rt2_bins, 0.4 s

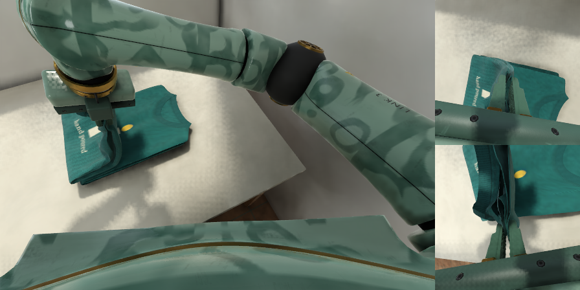R 375 225 1017, 10 40 -91, 40 -85 -34, 8. L 592 311 1042, 13 37 -92, 40 -87 -30, 8. Base. Camera 147 -3 1311, 46 -2 -89, -5 -100 0

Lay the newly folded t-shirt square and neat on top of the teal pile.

0 133 117 108 137 132 128 246 134 116 107 133 132 128 236 128 128 128
